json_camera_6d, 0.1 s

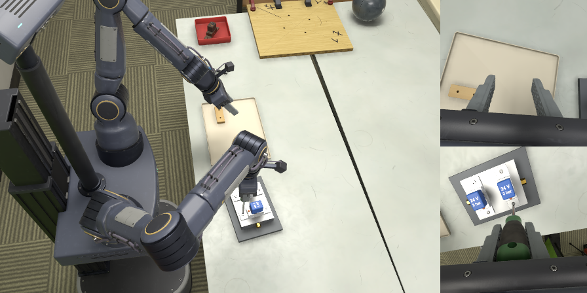R 72 131 1160, 1 58 82, 3 82 -58, 31. L 41 -141 1393, 54 42 73, 26 74 -62, 51. Base. Camera 1220, 0 -58 -82
{"right": {"position": [0.072, 0.131, 1.160], "rotation": [1.000, -0.029, 0.011, 0.030, 0.818, -0.575], "gripper": 0.031}, "left": {"position": [0.041, -0.141, 1.393], "rotation": [0.801, -0.526, -0.287, 0.263, 0.739, -0.621], "gripper": 0.051}, "base": [0.000, 0.000, 0.000]}

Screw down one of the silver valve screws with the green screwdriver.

{"right": {"position": [0.072, 0.134, 1.165], "rotation": [0.997, 0.057, -0.049, -0.074, 0.816, -0.574], "gripper": 0.001}, "left": {"position": [0.041, -0.141, 1.393], "rotation": [0.801, -0.526, -0.287, 0.263, 0.738, -0.621], "gripper": 0.051}, "base": [0.000, 0.000, 0.000]}
